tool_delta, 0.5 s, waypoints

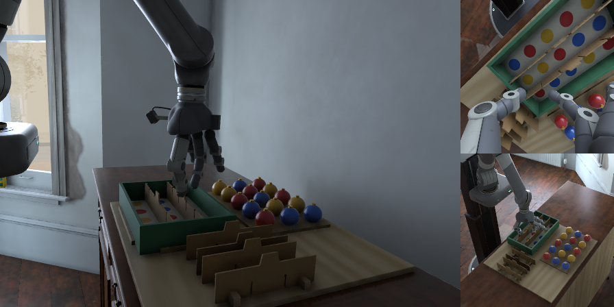R -82 192 722, -1 100 0, 30 0 95, 43, tips 0 -34 176, 30 124 157, 0 32 178, -30 125 157. Base. Camera 1277, 1 17 99, 100 -5 0

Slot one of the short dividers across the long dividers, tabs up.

R418466503500500566501t500500500i500500501m500500500r500500501 B500500500
